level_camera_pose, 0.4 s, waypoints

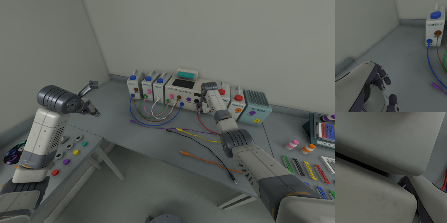R 216 543 609, -48 76 45, 67 64 -36, 0, tips 13 40 104, 18 62 107, 6 45 63, -10 43 56, -22 42 51. L -341 385 399, 22 95 20, 67 0 -74, 12, tips 17 -28 106, 17 -67 108, 6 -43 74, -10 -40 66, -21 -39 60. Base. Head 0 43. Camera 581, 0 68 73, 100 0 0
R554636402452576545567564464000t500500500i500500500m500500500r500500500l500500500 L415596350522595520567500426012t500500500i500500500m500500500r500500500l500500500 B500500500 E500500

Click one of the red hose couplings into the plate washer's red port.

R555635404447570547563570467000t508523481i507469477l501500500 L415597350522596520567500426013m500500499r500500499
